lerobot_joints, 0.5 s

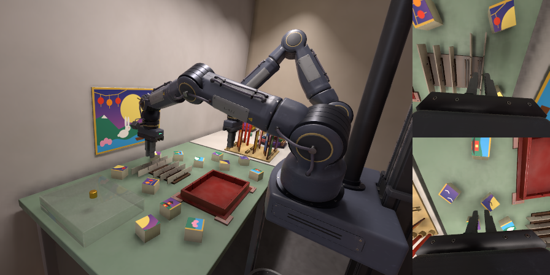R joints -16 39 -6 108 -25 40 31, 440 -130 119, 0 1 -100, 0 100 1, 14. L joints 1 75 12 38 -34 72 -72, 677 158 71, 0 0 -100, 100 6 0, 14. Torso joints 542. Base. Camera 27 704 404, 53 -80 -27, -81 -58 10
{"right_j1.pos": -16.2, "right_j2.pos": 38.9, "right_j3.pos": -6.2, "right_j4.pos": 107.6, "right_j5.pos": -24.5, "right_j6.pos": 40.1, "right_j7.pos": 30.8, "right_grip.pos": 13, "left_j1.pos": 0.5, "left_j2.pos": 75.3, "left_j3.pos": 12.3, "left_j4.pos": 37.5, "left_j5.pos": -33.8, "left_j6.pos": 71.7, "left_j7.pos": -72.1, "left_grip.pos": 13, "t1.pos": 541.9, "forward.pos": 0.0, "left.pos": 0.0, "turn_left.pos": 0.0}

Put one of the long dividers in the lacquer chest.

{"right_j1.pos": -16.2, "right_j2.pos": 38.9, "right_j3.pos": -6.2, "right_j4.pos": 107.6, "right_j5.pos": -24.5, "right_j6.pos": 40.1, "right_j7.pos": 30.8, "right_grip.pos": 13, "left_j1.pos": 1.6, "left_j2.pos": 79.8, "left_j3.pos": 11.7, "left_j4.pos": 34.7, "left_j5.pos": -34.0, "left_j6.pos": 69.5, "left_j7.pos": -73.0, "left_grip.pos": 13, "t1.pos": 541.9, "forward.pos": 0.0, "left.pos": 0.0, "turn_left.pos": 0.0}
